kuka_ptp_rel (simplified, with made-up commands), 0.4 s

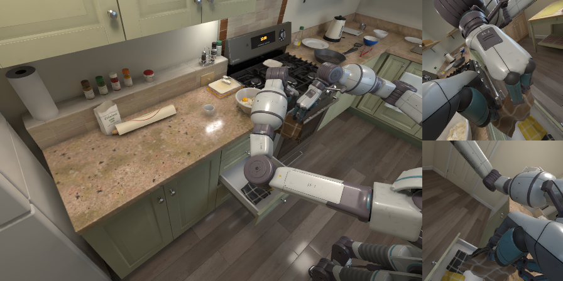R joints 98 49 -65 113 99 -70 -28, 626 -76 1095, 7 1 -100, 4 100 1, 0, tips 20 42 154, 31 62 155, 3 62 155. L joints 90 20 -50 90 86 -88 -32, 715 -74 1095, -1 -1 -100, 5 100 -1, 0, tips 21 -42 154, 30 -60 154, 7 -62 154. Torso joints 474. Base. Camera 224 844 1796, 54 -46 -71, -61 -79 4

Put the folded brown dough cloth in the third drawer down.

R: PTP_REL {A1 -1.08, A2 -0.97, A3 5.52, A4 1.23, A5 -2.05, A6 -3.08, A7 1.17}
L: PTP_REL {A1 1.69, A2 -0.83, A3 2.24, A4 1.42, A5 -1.66, A6 -2.24, A7 1.15}
SET_torso({t1 -36.0})
